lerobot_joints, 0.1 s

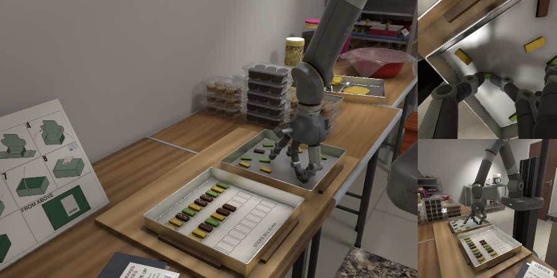R joints -16 24 -14 136 9 26 5, 425 16 44, -1 1 -100, 91 -41 -1, 9, tips 0 -18 175, 30 113 167, 0 15 177, -30 111 168. Torso joints 666. Camera -60 897 608, 63 -65 -43, -72 -69 -1
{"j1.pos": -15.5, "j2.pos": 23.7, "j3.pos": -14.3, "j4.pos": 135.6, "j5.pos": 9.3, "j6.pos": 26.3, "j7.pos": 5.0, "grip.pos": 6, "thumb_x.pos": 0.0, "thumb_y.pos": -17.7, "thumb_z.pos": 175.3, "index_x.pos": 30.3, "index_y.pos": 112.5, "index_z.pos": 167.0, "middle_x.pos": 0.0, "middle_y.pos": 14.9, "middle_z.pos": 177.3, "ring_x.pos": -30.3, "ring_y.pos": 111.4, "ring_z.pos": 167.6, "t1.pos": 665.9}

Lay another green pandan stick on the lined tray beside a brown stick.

{"j1.pos": -16.4, "j2.pos": 22.1, "j3.pos": -15.2, "j4.pos": 135.7, "j5.pos": 7.9, "j6.pos": 27.9, "j7.pos": 5.6, "grip.pos": 0, "thumb_x.pos": 0.0, "thumb_y.pos": -12.9, "thumb_z.pos": 173.7, "index_x.pos": 30.3, "index_y.pos": 105.5, "index_z.pos": 172.0, "middle_x.pos": 0.0, "middle_y.pos": 8.1, "middle_z.pos": 174.9, "ring_x.pos": -30.3, "ring_y.pos": 103.4, "ring_z.pos": 172.6, "t1.pos": 665.9}
